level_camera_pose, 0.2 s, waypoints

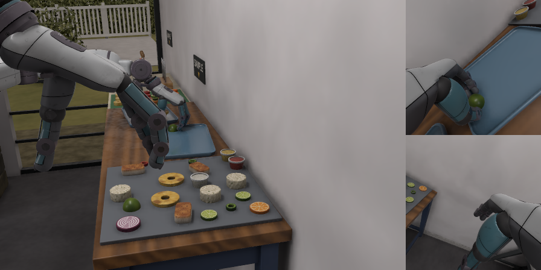R -139 184 466, 1 100 0, 100 -1 9, 119, tips 21 -14 152, 30 130 154, 6 130 155. L -134 469 1477, 0 100 -1, -100 0 9, 32, tips 21 -29 153, 34 -82 155, 9 -81 154. Camera 496, -1 33 94, 100 3 0
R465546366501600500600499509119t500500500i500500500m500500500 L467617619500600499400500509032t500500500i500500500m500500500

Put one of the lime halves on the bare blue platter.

L467617619500600499400500509018t501498500i500501500m500502499
